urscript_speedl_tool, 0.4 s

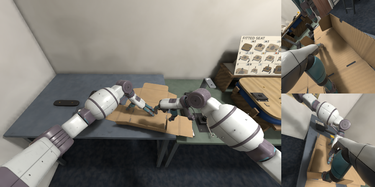R 139 613 442, -10 99 7, -88 -12 46, 46, tips 21 12 152, 21 104 153, 8 54 93. L -27 737 572, -14 98 14, -97 -16 17, 119, tips 21 18 150, 41 -178 118, 10 -195 119. Base. Head 5 44. Camera 741, 0 69 72, 100 0 0

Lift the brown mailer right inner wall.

speedl(in_tool([-0.011, -0.188, -0.023, -0.56, -0.11, 0.59]), a=5) # right
rq_move(156) # right
set_thumb([0.000, 0.000, 0.000]) # right
set_index([0.000, 0.000, 0.000]) # right
set_middle([0.000, 0.000, 0.000]) # right
speedl(in_tool([0.000, 0.000, 0.000, 0.00, 0.00, 0.00]), a=5) # left
rq_move(0) # left
set_thumb([0.000, 0.000, 0.000]) # left
set_index([0.000, 0.000, 0.000]) # left
set_middle([0.000, 0.000, 0.000]) # left
set_base([0.000, 0.000, 0.000])
set_head([0.00, 0.00])
